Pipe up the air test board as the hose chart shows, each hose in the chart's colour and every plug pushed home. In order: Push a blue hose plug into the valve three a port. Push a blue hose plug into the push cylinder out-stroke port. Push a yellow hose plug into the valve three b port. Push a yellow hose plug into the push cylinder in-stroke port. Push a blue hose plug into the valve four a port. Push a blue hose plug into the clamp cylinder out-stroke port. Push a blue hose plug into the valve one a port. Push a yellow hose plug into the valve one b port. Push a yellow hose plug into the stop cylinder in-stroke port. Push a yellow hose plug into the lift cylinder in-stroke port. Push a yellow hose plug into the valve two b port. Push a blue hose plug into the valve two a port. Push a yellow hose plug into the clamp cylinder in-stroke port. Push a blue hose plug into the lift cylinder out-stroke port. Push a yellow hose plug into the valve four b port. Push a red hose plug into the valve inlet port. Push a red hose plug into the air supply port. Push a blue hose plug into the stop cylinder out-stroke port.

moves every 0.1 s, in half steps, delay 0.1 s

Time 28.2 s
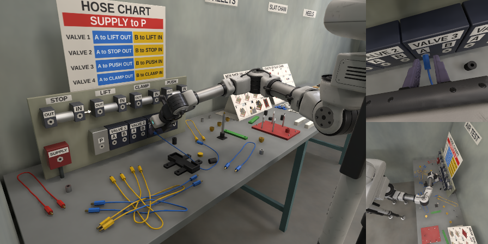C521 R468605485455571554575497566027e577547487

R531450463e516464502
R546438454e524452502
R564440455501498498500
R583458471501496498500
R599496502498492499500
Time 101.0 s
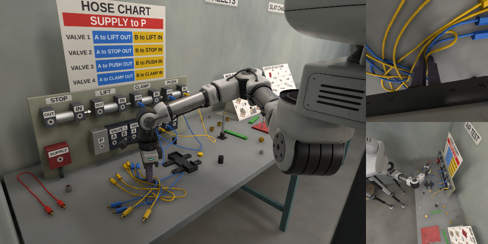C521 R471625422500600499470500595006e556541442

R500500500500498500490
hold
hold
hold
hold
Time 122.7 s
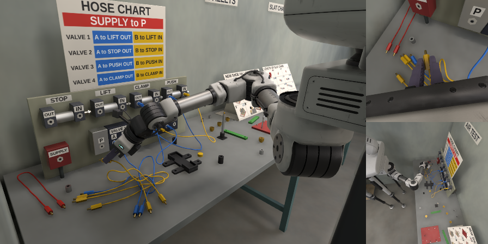C521 R438600418431571515521501598012e561542442

R543482607501564498500
R548500614501558498500
R544516613502548501500e516506500
R522532595502532501500
R498538570501518498500
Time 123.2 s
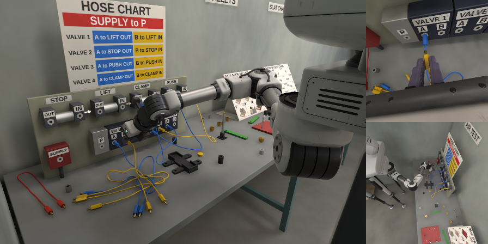C521 R449597446448571548568500573012e566541441

R484534543501508498500
R482526526
R489514511
hold
R500500500
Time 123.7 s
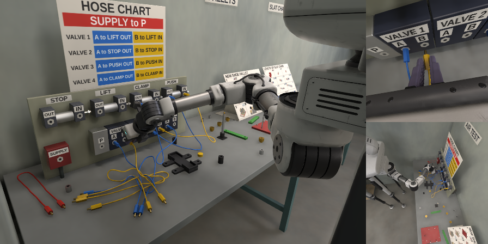C521 R447605458453571552574500567012e562545442

hold
hold
hold
R494500507499500502500
R491500512501502502500
R491500512
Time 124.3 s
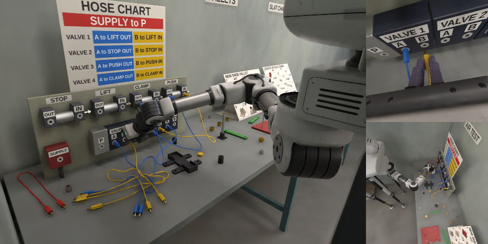C521 R447604458452571552574500567012e562546442

R492500508
R492500508
R491500510
R488502513501500502500
R485504517503500503500
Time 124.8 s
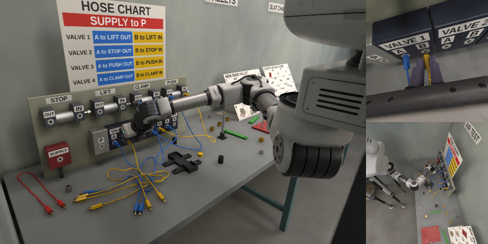C521 R445605461453571553574500567012e560546442

R483504518505500504500
R482504522
R482504520503498503500
R488502515
R494500507499500502500
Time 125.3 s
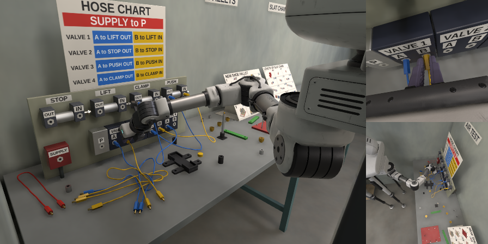C521 R443605462452570554574500567012e559548442

R502498501498500499500e504488499
R502496499
R502496499500500500500
hold
hold
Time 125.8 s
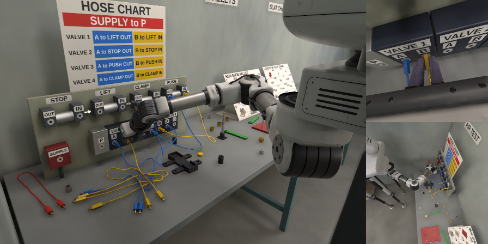C521 R443605462452571553574500567012e559546442

R502498499500500500515
hold
hold
hold
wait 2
R500500500
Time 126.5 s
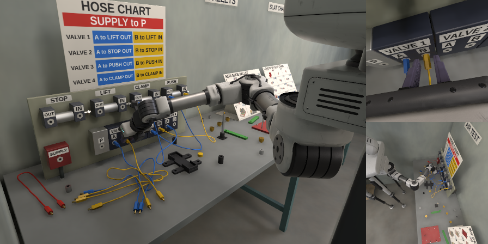C521 R443605462452571552574500567027e559546442

hold
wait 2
R506488491
R518474480
R532454465500498500500
R540442451500492500500
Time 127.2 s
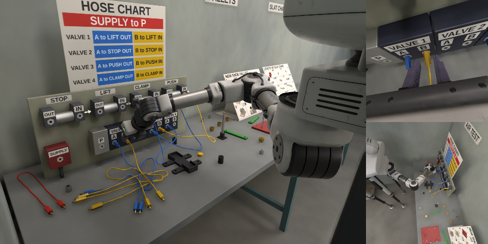C521 R446601459452571552574500567027e561544442

R537446442500474500500
R527462437500454500500
R515482444500442500500
R505496450500436500500e557490489
R500502452500434500500
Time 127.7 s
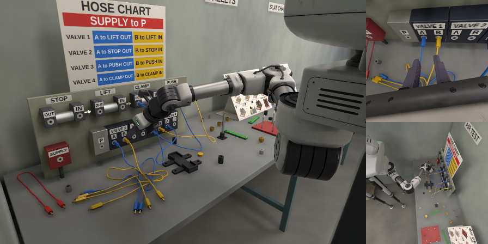C521 R453591443436571530542500591027e579537439

R502504453498434501500
R504502454498434501500
R506502456499434502500
R506502454499434502500
R508502455499434502500
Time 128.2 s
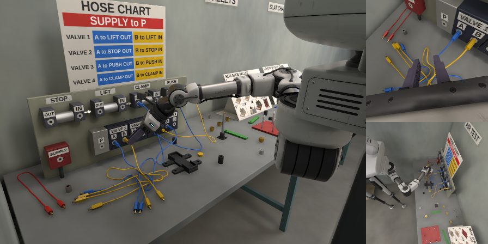C521 R454592432430571493490500600027e585539438

R509504453499434502500
R511504453499434502500
R513506454500434500500
R514508456502434501500
R516512457502434501500
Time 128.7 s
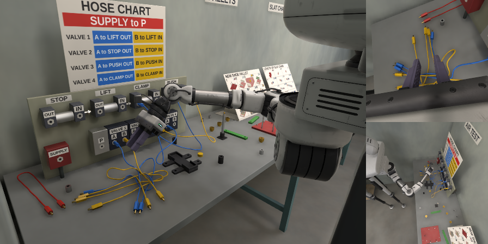C521 R457593420446570454436500577027e580559441

R517516459500434500500
R519522462500436500500
R520528464500436500500
R522534466500436500500
R521540468500434500500
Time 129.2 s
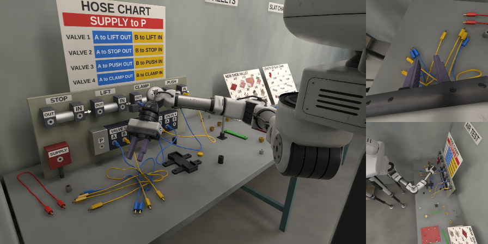C521 R462599410480570432404500528027e565566442

R522546473502434501500
R523550475502436501500
R523548477500440500500
R520544479500444500500e445504489
R514534485502458501500e456482494
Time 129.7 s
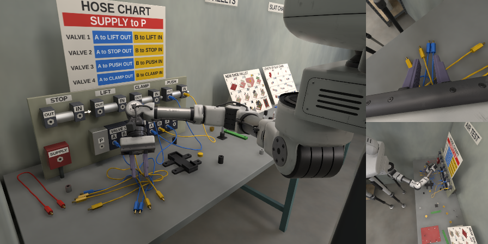C521 R468611403520570432404499471027e548571440

R510520492502474501500e471472498
R505508497500488500500e485478500
Re494490500
hold
R500500500
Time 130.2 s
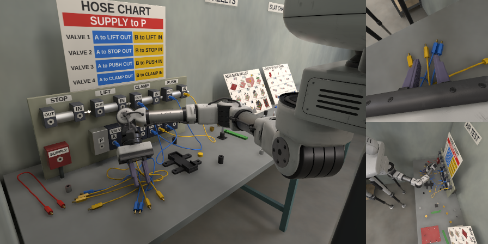C521 R470615401532570436411499455027e541567440

hold
hold
R505506491502502501491
R511510482504502501500
R515512475506502502500
R516514473506504502500e518496503
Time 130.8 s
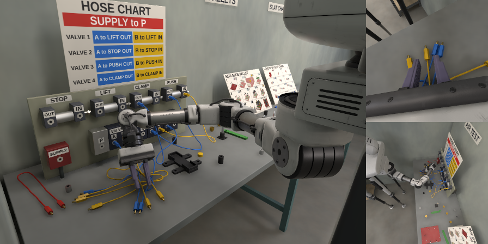C521 R471616399530572437410499456027e543567440

R516516473506504502500
R516518473504504501500
R516522471504502501500
R516522473504502501500
R509524484
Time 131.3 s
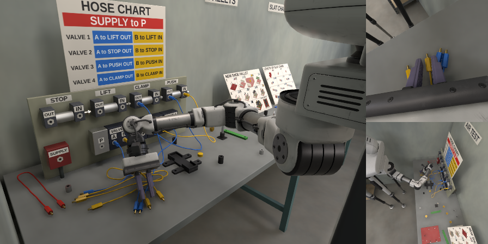C521 R475621391528575440409500458018e547568441

R503522497
R494514513
R489510524
R488508520
hold
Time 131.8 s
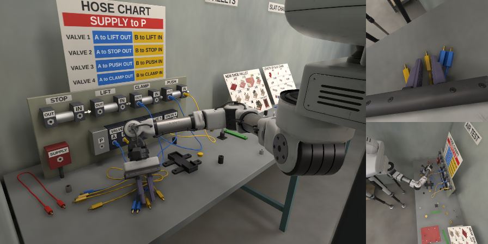C521 R475625393527575440409500459018e548570440

hold
hold
hold
hold
hold
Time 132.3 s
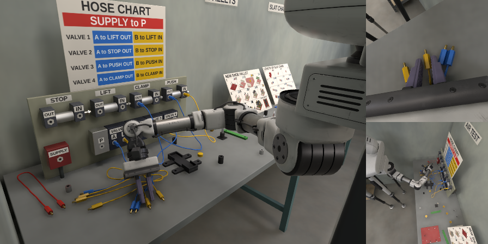C521 R474625393527575440409500459018e547570440

R500500500500500500482
hold
R500498500
hold
hold
hold
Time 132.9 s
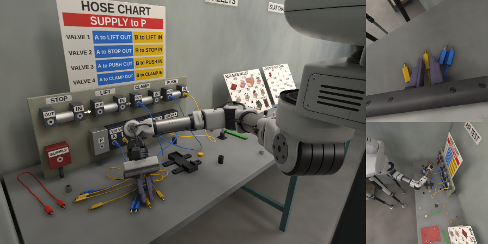C521 R474624393527576440409500459012e547570440

hold
hold
R499484504
R496468507498502499500
R489452509498518499500
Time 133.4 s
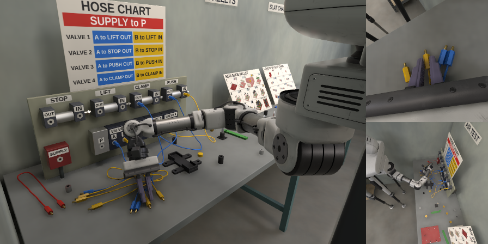C521 R474623394527575440409500459012e547569440

R480448513500536500500
R473456515500552500500
R469472514498560501500
R467478514496564501500
R467480516498564499500
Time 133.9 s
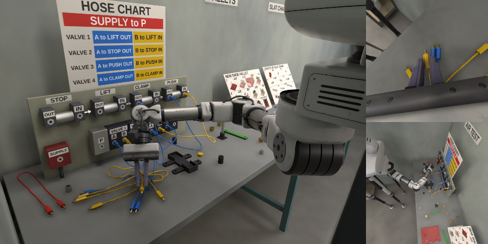C521 R469612397505575434400500492012e555566442

R464478517498566499500e553484502
R464478519498566501500e549476501
R463478521499564502500e546476500
R463478523499564502500e542472499
R462474525498566501500e534458499
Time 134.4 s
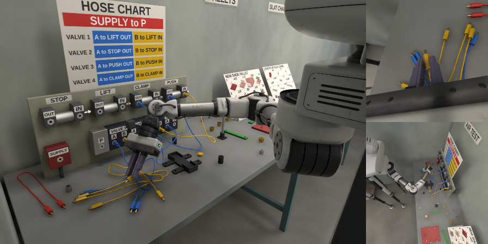C521 R459607401467574441413500549012e569562442

R462474525498566501500
R462474525500566500500
R464474527500564500500
R464474527500562500500
R466476526500560500500e473404484
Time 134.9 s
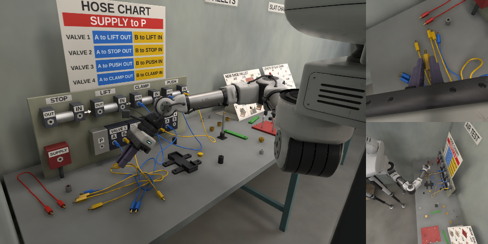C521 R449600408439573469455500589012e573544442

R467472524500562500500e470446490
R464466525498564501500e462472494
R460458526499566502500e449480497
R459454528499566502500e436478493
R457442528501568502500e424486492
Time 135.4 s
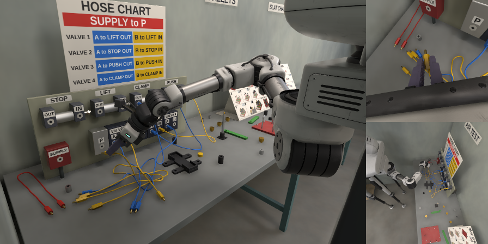C521 R440592415431573506510500600012e564529439

R455432527502568501500e411496490
R450424524500566500500e400496485
R448418525500562500500e393492475
R448436531500548500500e410492473
R450466538500530500500e433498478
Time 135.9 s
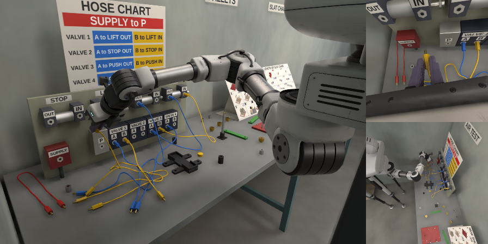C521 R426571423447571546567501575012e536526434

R458490540500514500500
R468502533
R483504518
R494502507
R499500502502500501500
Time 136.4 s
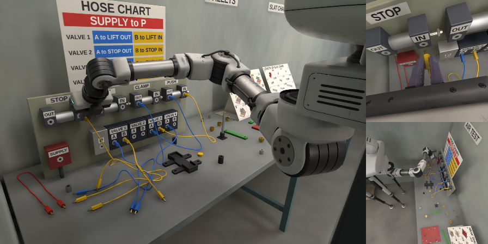C521 R418569431452571551573501568012e530527433

hold
hold
hold
hold
R501500498
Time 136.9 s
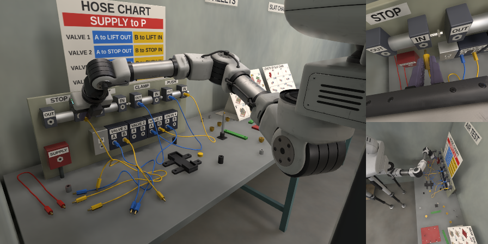C521 R418570431452571552574500568012e530527433

hold
R499498498
hold
hold
hold
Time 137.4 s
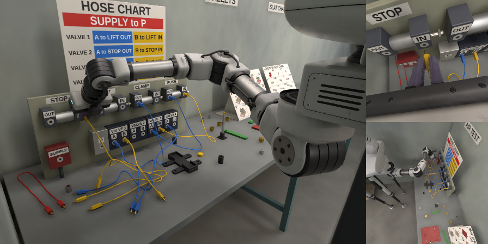C521 R418569430452571552573501568012e530527432

hold
hold
hold
hold
hold
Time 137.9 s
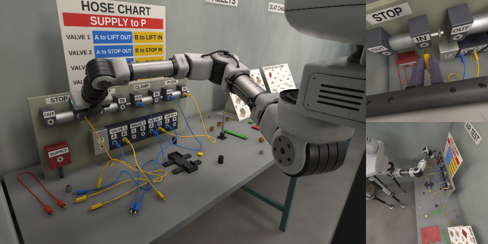C521 R418569430452571552573501568012e530527432

R494500507500502500500
R491502512501504498500
R491502512
R492500508
R492498508
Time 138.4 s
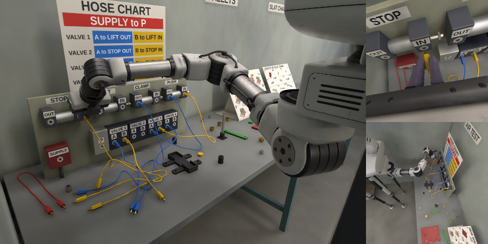C521 R416570432454571552575500566012e528527432

R491500510
R489502511503500503500
R485504517
R482504520505500505500
R482504522
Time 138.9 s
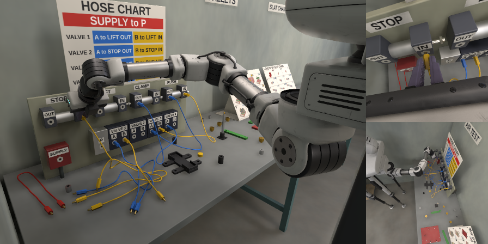C521 R414570434453571553575499567012e527528432

R482504520
hold
R496500507499500502500
R502498501498500499500
R505498497
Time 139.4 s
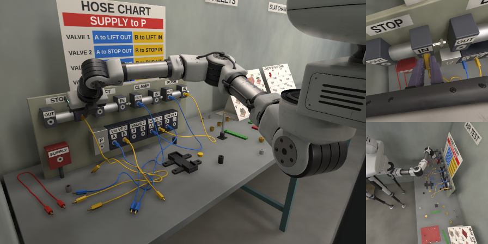C521 R413570435453571553575500567012e527528432

hold
hold
R502498499499502498500
hold
hold
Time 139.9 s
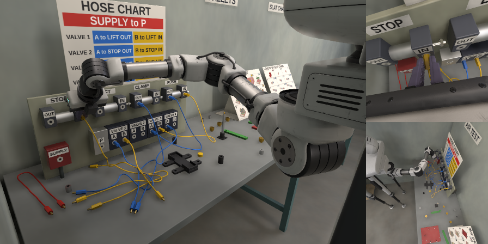C521 R413570435453571552575500567012e527528432

R504498499500500500500
hold
hold
hold
R505498497500500500515
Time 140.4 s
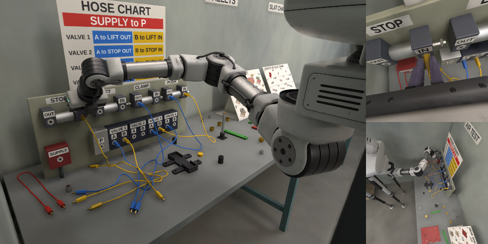C521 R413570435453571552575500567012e527528432

hold
hold
R504498499501502498500
hold
hold
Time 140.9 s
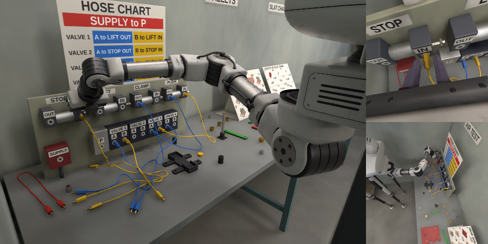C521 R414569435453571553575500566027e527528432

hold
hold
R507488489
R516476479500498500500
R531464461500492500500
R544464446500484500500e540492513
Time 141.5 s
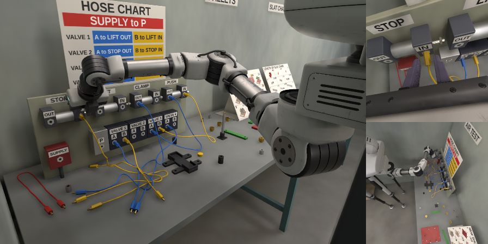C521 R415567433453571552574500567027e528526431

R546488436500464500500e554530529
R543522433498448499500e565550536
R541546434498438499500
R539552434499436502500
R536560437499434502500
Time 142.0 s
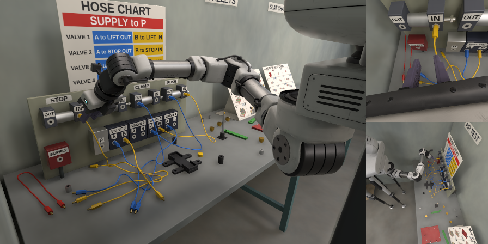C521 R426567417438571533547500588027e543532438

R535566441498434499500
R535576447498434499500
R534586451498434501500
R532598459498436501500
R530608467498436501500
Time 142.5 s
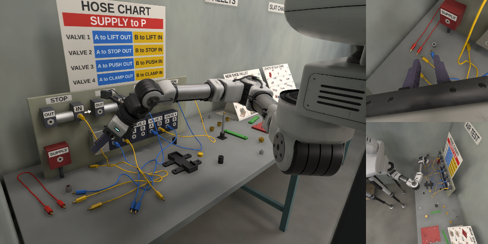C521 R436586402430571493490500600027e559550443

R526610474499440502500
R525602478499444502500
R519578482500458500500
R513550491500474500500
R505522495500486500500
